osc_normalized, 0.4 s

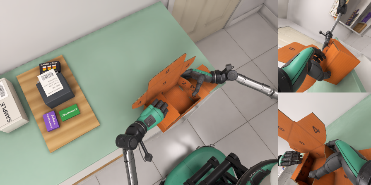R 541 -89 62, -4 99 -12, 100 3 -7, 96, tips 34 -16 120, 21 97 125, 4 97 125, -12 97 121, -28 94 107. L 520 95 88, 34 -46 -82, 15 89 -43, 50, tips 15 -15 124, 21 -80 125, 4 -80 125, -12 -76 122, -28 -78 109. Base. Camera 392 317 962, 26 -24 -94, -63 -78 2

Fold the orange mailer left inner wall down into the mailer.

[0.000, 0.000, 0.000, 0.000, 0.000, 0.000, -1.00, 0.000, 0.000, 0.000, 0.000, 0.000, 0.000, 0.000, 0.000, 0.000, 0.000, 0.000, 0.000, 0.000, 0.000, 0.000, 0.010, -0.012, -0.113, 0.375, -0.112, 0.161, 0.37, 0.001, -0.047, -0.006, -0.002, 0.008, 0.000, 0.000, 0.000, 0.000, 0.000, 0.006, 0.000, 0.000, 0.007, 0.000, 0.000, 0.000, 0.000]
